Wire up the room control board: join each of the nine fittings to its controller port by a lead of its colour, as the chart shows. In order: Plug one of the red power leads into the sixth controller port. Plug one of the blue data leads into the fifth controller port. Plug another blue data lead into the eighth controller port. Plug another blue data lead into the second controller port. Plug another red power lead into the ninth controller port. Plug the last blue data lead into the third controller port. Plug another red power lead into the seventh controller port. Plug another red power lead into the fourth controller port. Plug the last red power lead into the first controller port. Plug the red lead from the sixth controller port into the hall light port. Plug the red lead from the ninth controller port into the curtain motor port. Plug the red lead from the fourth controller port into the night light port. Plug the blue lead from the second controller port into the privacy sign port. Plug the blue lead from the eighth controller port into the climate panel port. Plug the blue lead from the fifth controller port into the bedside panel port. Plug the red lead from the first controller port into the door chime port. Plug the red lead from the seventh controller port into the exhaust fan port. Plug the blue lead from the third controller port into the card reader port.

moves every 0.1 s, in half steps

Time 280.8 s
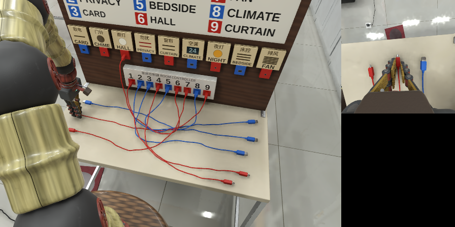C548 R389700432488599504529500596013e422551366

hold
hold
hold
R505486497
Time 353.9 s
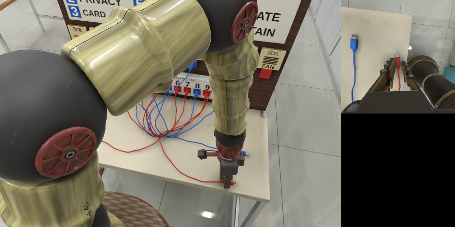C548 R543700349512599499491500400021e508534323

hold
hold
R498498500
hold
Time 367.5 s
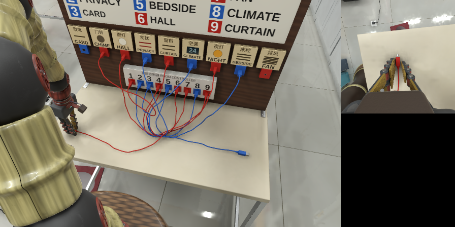C548 R390700409489599503530500595019e421543355

R502498498
hold
hold
hold
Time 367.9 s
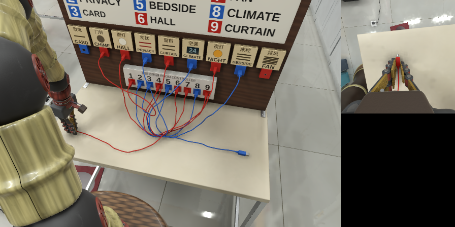C548 R390700409488599503530500596012e422543355

hold
hold
R505490497
R509478498500502500500
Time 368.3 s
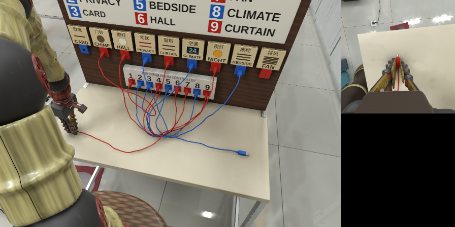C548 R391700409489599504530500595012e422543355

R516460499500506500500
R529444500500508500500
R543428501500512500500
R553416503500516500500
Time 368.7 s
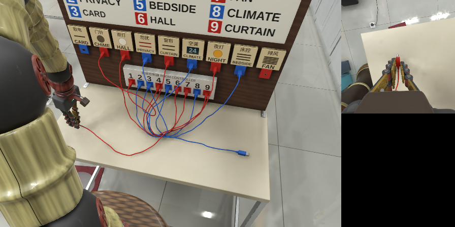C548 R397688409488599505537500593012e427534351

R560412505498520500500
R567414504498522498500
R573424501498522498500
R580436498498522498500
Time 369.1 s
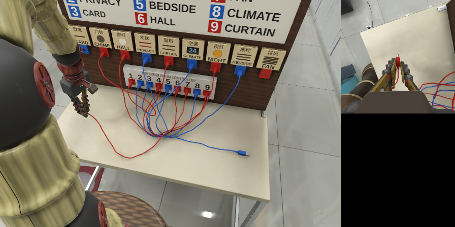C548 R412671410489599506551500586012e436522343

R589452494500522500500
R599464488500522500500
R606474483498522498500
R608478484498522498500
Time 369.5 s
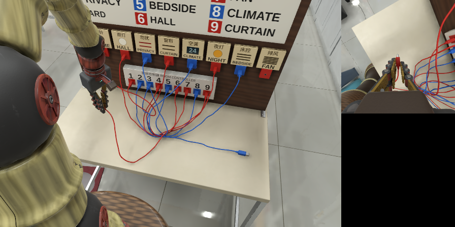C548 R432664408490599508564500577012e447515338

R608480484500522498500
R608482482500522498500
R608480482498522498500
R610482482498522498500
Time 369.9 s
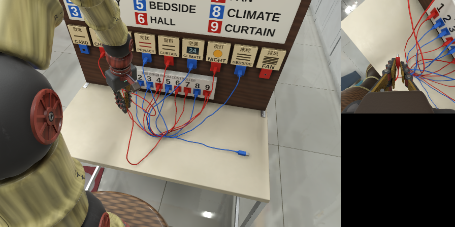C548 R455661405492599509575500566012e457511333

R610482482498522498500
R608482482500522498500
R608480484500522498500
R610480482500522498500
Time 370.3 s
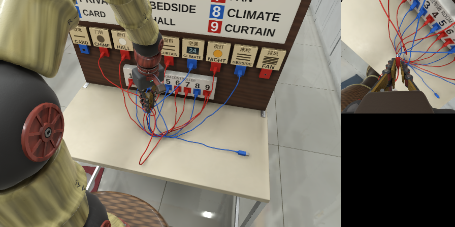C548 R477657401493599510585500553012e467509329

R610480482498522498500
R610480484498522498500
R610482484500522498500
R610482482500522498500
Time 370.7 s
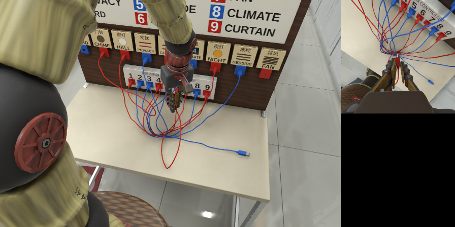C548 R500654398495599512592500539012e476508325

R608482482498522498500
R608482482498522498500
R608482484500522498500
R608480482500522498500
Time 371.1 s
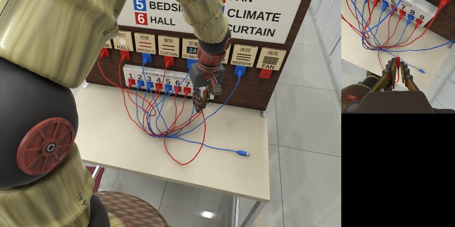C548 R523650395497599512597500523012e485508323

R608480482498524498500
R608482484498524498500
R605482487500522498500
R602484493500520498500
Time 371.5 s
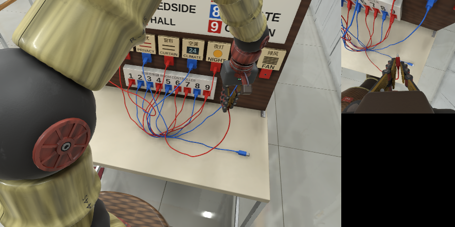C548 R546647392499599512600501507012e494510322

R599484507500522498500
R593490524498522498500
R587494543498522498500
R582498558500522498500
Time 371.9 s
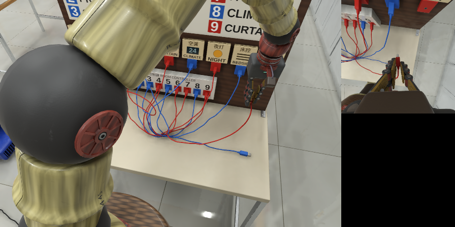C548 R566646399500599511600501491012e505516327

R578498566502522498500
R572498566502520498500
R560500564501516496500
R548502563501512496500
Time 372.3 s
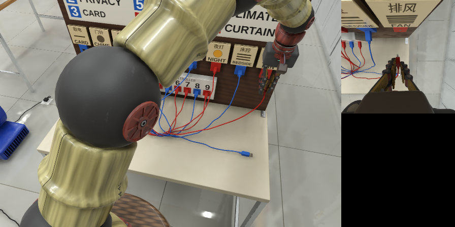C548 R581647413502599511598500478012e514528336

R531502556502508498500
R517502545502504498500
R508500530
R502498519
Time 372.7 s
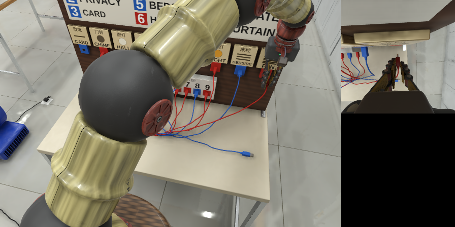C548 R585648422503599511597500475012e518536342

R500498508
hold
hold
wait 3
R494494499
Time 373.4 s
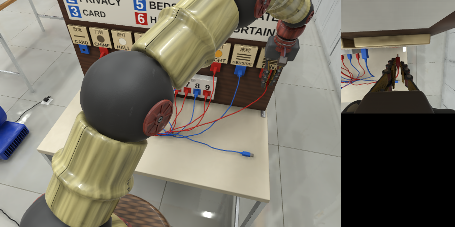C548 R585648423503599511597500475012e518537343

R492494500
hold
hold
hold
hold
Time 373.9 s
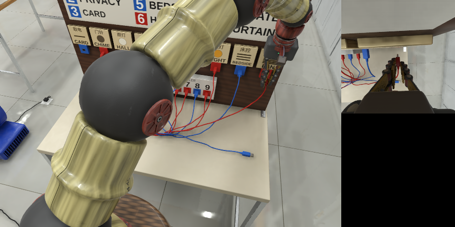C548 R584648423503599511597500475012e518537343

R498494502
R499494506
R498494510
R498496508
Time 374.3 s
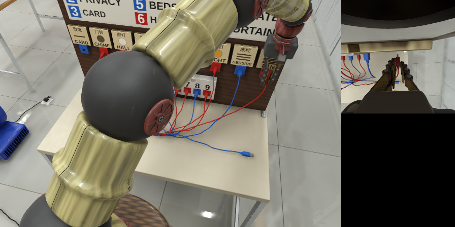C548 R585648425503599511597500475012e518537344

R500496508
R501496506
R500496508
R500494508
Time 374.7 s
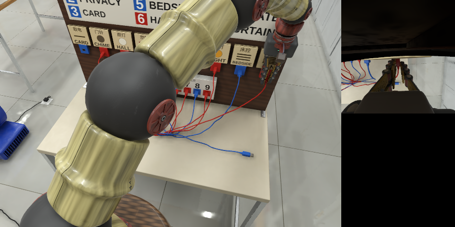C548 R585648427503599511597500475012e519539345

R500494510
R500494510502500498500
R498496508
R499492514504500499500
